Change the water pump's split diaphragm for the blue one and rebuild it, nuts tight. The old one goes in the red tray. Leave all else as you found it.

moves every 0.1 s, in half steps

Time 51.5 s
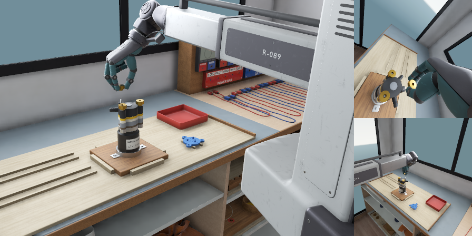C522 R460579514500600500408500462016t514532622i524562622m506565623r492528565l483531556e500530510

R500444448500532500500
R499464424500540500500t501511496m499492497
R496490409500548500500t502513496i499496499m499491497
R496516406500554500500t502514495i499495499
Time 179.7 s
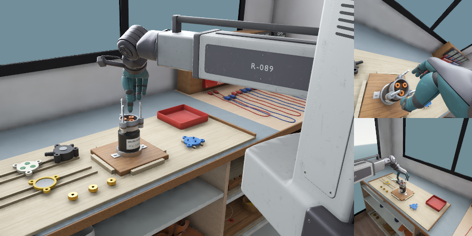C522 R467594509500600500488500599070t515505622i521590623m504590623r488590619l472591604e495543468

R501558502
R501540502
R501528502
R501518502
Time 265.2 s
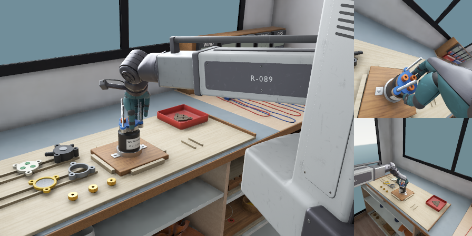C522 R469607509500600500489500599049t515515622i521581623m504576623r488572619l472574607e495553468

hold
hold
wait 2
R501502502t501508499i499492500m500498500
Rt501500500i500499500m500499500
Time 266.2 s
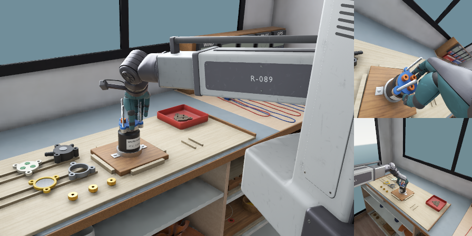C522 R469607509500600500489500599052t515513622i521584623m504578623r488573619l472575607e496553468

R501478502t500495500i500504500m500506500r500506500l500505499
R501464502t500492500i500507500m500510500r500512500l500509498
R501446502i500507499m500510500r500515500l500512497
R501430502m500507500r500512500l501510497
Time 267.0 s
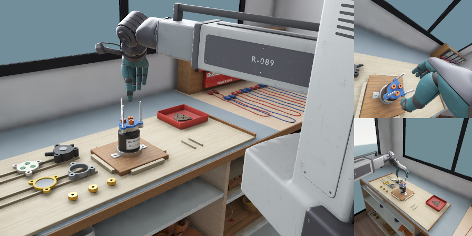C522 R466582507500600500489500599070t515505622i521591622m504590623r488591619l472591604e494532466

R425482433
R420514430
R423542435
R431562442498498501500
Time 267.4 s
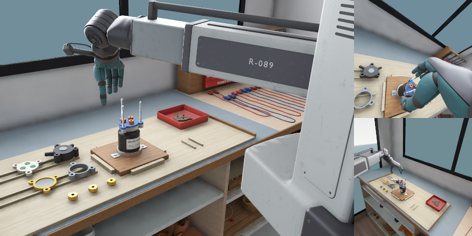C522 R450583492500600500489500599070t515505622i521590622m504590623r488591619l472590604e479533454

R441578449
R451588456
R461598467501498502500
R470604475
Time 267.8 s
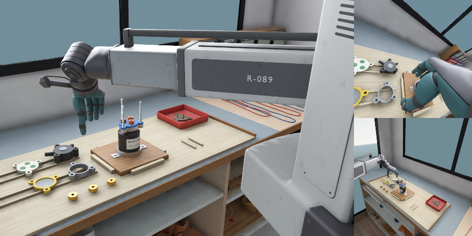C522 R439601482500600501488499599070t515505622i521590622m504590623r488591619l472590604e469549446

R481600484498498501500
R489592491
R495572496
R498554501
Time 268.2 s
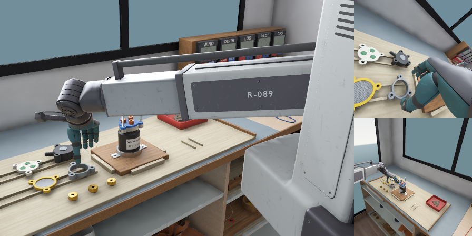C522 R435621479500600500487500599070t515505622i521590622m504590623r488591619l472590604e466565444

R501534502
R501520502
R501508502
hold
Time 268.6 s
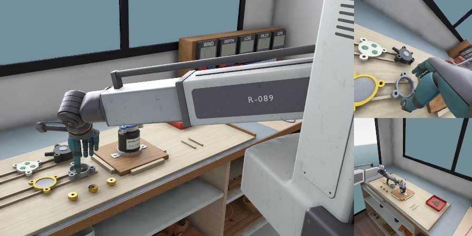C522 R435626479500600500487500599070t515505622i521590622m504590623r488591619l472590604e466570444

hold
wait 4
R501498504
hold
hold
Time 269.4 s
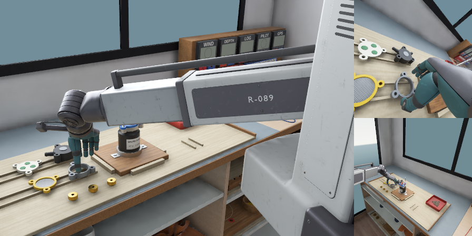C522 R435626479500600500487500599070t515505622i521590622m504590623r488591619l472590604e466569445

hold
R501510502
R500520500
R500524500
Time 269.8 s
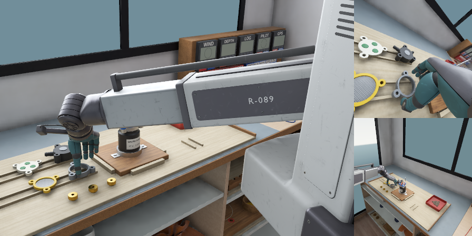C522 R435629479500600500487500599070t515505622i521590622m504590623r488591619l472590604e465571445

R501522502
R501518502
R501512502
R501506502
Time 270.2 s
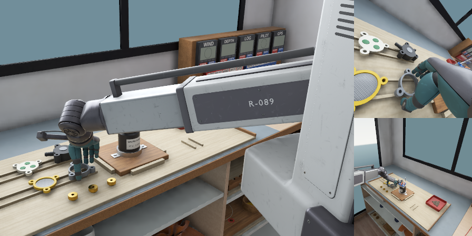C522 R435632479500600500487500599070t515505622i521590622m504590623r488591619l472590604e465575445

R501504502
hold
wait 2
R501500504500498500500t500504500i500493501m500497500r500497500l500497501
Rt500507500i500489501m500493500r500493500l500494502
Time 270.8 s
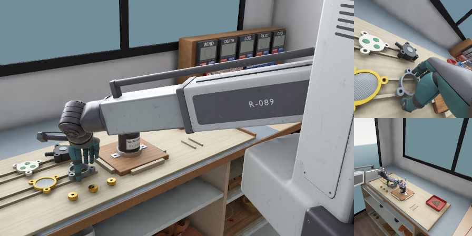C522 R435632479500600500486500599069t515505622i521589623m504589623r488590619l472590604e465575445

Rt500510500i500487501m500490500r500490500l500491503
Rt500510500i500492500m500489500r500489500l500491502
Rt500498500i500505500m500495500r500495500l500496501
Rm500500499r500497500l500498500
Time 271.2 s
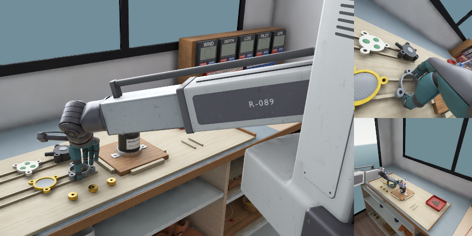C522 R435632479500600500486500599055t515510623i521582623m504579623r488579620l472580607e465575445

Rt501504499i500499500m500500499
Rt501514498i500492500m500496499r500498500l500498500
Rt501519497i500490499m500494499
R501498502i500491500
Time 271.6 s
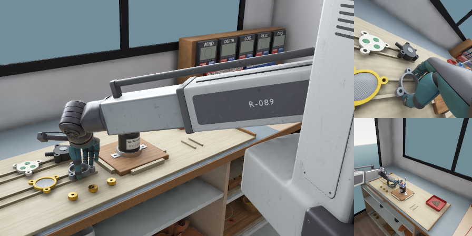C522 R435633479500600500486500599053t516513622i521583623m504579622r488577620l472579607e465575445

R501496502t501516497i499489499m500491499r500497500l500497501
R501494502t500516497i499488500m500490499r500497500
R501484502
R501472502500502500500
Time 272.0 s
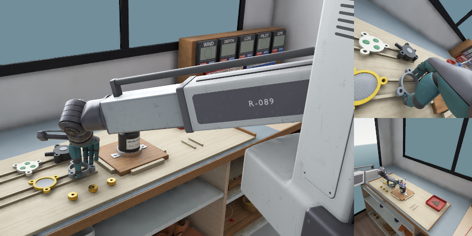C522 R435631479500600500486500599052t516513622i521582623m503578623r488574620l472576608e466574445

R502456503
R504440505
R507418507
R510400510
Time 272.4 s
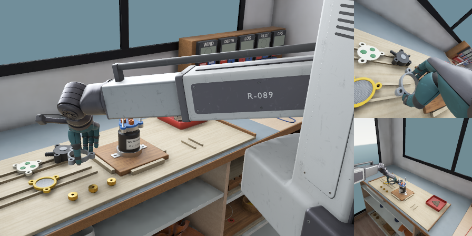C522 R436618480500600500487500599052t516513622i521582623m503578623r488574620l472576608e466563445

R516392515
R522394521
R530398528500502500500
R536404536
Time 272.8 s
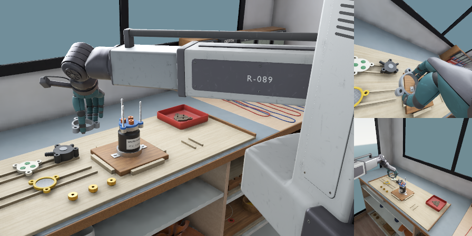C522 R440596483500600500487500599052t516513622i521582623m503578623r488574620l472576608e471544448

R546412546
R556422553
R567438562500502500500
R574456568
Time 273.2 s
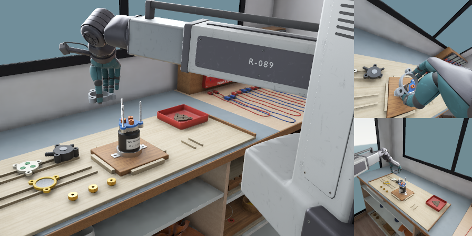C522 R451579494500600500488500599052t516513622i521582623m503578623r488574620l472576608e481530456

R572478569
R567496565t499517496i500489499m501491498
R553510553
R537520535
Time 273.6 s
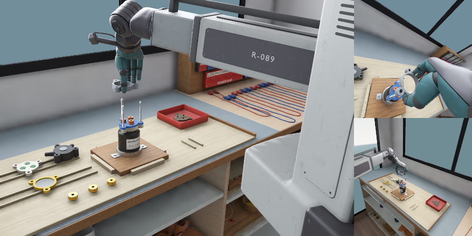C522 R465577507499600500488500599052t515513622i521582623m504579623r488574620l472576608e493529466

R518520519
R507518507
hold
hold
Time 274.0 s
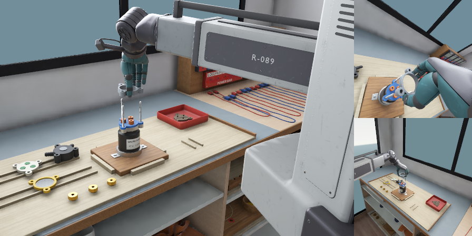C522 R467581509500600500488500599052t515514622i521582623m504579623r488574620l472576608e495532468

hold
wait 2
R500508500498502497500
R499518498498504494500
R497522500
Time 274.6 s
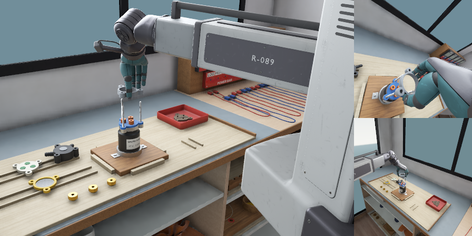C522 R467583508502600500490501599052t515514622i521582623m504579623r488574620l472576608e493533468

R499522498
R500520500
R501516502
R504510505
